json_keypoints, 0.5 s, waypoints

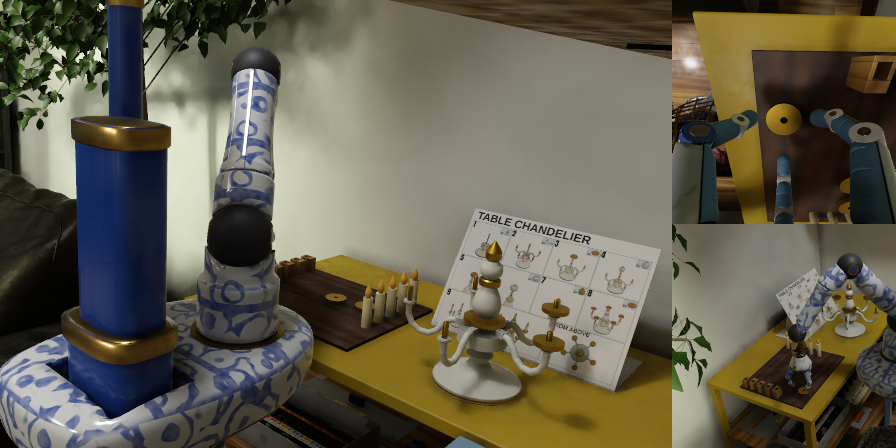R 375 298 63, 0 0 -100, 88 -48 0, 67, tips 0 -42 146, 36 21 147, -36 21 146. Base. Camera -631 -772 582, 75 62 -25, 65 -76 7
{"arm": {"points": [375.2, 297.9, 182.9, 336.7, 319.0, 63.0, 413.3, 277.0, 62.8], "thumb": [0.0, -41.6, 146.5], "index": [36.2, 20.9, 146.5], "middle": [-36.1, 20.9, 146.5]}, "base": [0.0, 0.0, 0.000]}

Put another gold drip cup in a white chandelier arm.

{"arm": {"points": [375.5, 297.2, 143.7, 336.9, 318.7, 23.9, 413.8, 276.5, 23.6], "thumb": [0.0, -41.8, 146.5], "index": [36.5, 21.0, 146.6], "middle": [-36.5, 20.9, 146.5]}, "base": [-0.1, 0.2, 0.000]}
